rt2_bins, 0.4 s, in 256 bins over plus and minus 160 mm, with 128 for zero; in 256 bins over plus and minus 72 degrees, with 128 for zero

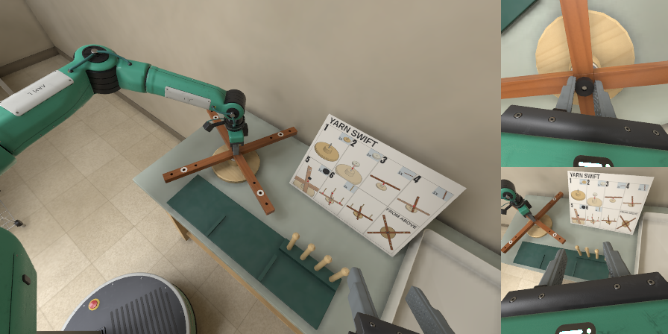R 638 -228 492, 54 54 -64, 71 -70 0, 56. L 704 333 97, 0 -1 -100, 30 96 -1, 27. Base. Camera 477 -186 779, 29 50 -82, 89 -45 4

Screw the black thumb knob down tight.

0 128 128 128 128 128 128 126 128 128 128 128 128 128 164 128 128 128
